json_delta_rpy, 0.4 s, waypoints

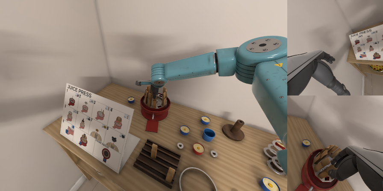R 603 -268 1035, 5 -2 -100, 87 -49 6, 17, tips 15 31 124, 21 63 125, 4 63 125. L 430 387 1268, 0 0 -100, -100 0 0, 96, tips 15 12 123, 21 -106 124, 4 -106 125. Base. Head -20 37. Camera 133 -30 1429, 75 -27 -60, -34 -94 0

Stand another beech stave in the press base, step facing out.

{"right": {"position": {"x": -49.8, "y": 22.2, "z": 49.4}, "rotation": {"roll": 0.4, "pitch": 0.8, "yaw": -5.0}, "thumb": {"thumb_x": 0.2, "thumb_y": 0.5, "thumb_z": 0.1}, "index": {"index_x": -0.1, "index_y": -0.7, "index_z": 0.0}, "middle": {"middle_x": 0.0, "middle_y": -0.7, "middle_z": -0.1}}, "left": {"position": {"x": -0.3, "y": 0.0, "z": 0.3}}, "base": {"forward": -0.1, "left": -0.1, "turn_left": 0.0}, "head": {"pan": 0.1, "tilt": 0.0}}
